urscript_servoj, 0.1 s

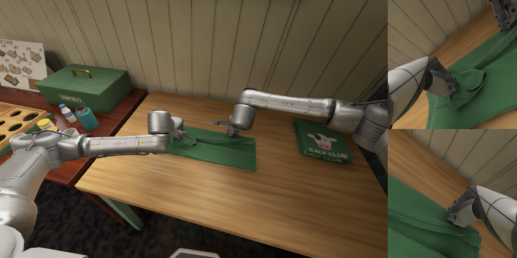R joints 72 43 -78 93 -136 70 -98, 665 -105 24, 1 0 -100, 99 -13 1, 0, tips 18 49 133, 27 54 136, 5 50 133, -11 52 132. L joints 47 49 -68 119 23 -74 75, 615 139 27, 3 0 -100, -99 13 -3, 0, tips 19 -50 133, 26 -56 136, 6 -52 133, -11 -52 132. Torso joints 692. Base. Head 7 46. Camera 136 10 592, 69 8 -72, 12 -99 0
servoj([1.2598, 0.7573, -1.3676, 1.6303, -2.3821, 1.2247, -1.7034]) # right
rq_move(255) # right
set_thumb([0.018, 0.049, 0.133]) # right
set_index([0.027, 0.054, 0.136]) # right
set_middle([0.005, 0.050, 0.133]) # right
set_ring([-0.011, 0.052, 0.132]) # right
servoj([0.8188, 0.8546, -1.1871, 2.0748, 0.3972, -1.2950, 1.3170]) # left
rq_move(255) # left
set_thumb([0.019, -0.050, 0.133]) # left
set_index([0.026, -0.056, 0.136]) # left
set_middle([0.006, -0.052, 0.133]) # left
set_ring([-0.011, -0.052, 0.132]) # left
set_torso([0.692])
set_base([0.000, 0.000, 0.0000])
set_head([0.1197, 0.7992])

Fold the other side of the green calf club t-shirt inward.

servoj([1.2587, 0.7561, -1.3682, 1.6290, -2.3834, 1.2238, -1.7028]) # right
set_thumb([0.021, 0.074, 0.120]) # right
set_index([0.020, 0.036, 0.128]) # right
set_middle([0.006, 0.046, 0.131]) # right
servoj([0.8162, 0.8536, -1.1880, 2.0723, 0.3940, -1.2923, 1.3167]) # left
set_thumb([0.021, -0.076, 0.119]) # left
set_index([0.020, -0.035, 0.127]) # left
set_middle([0.006, -0.047, 0.131]) # left
set_base([0.000, 0.000, -0.0003])
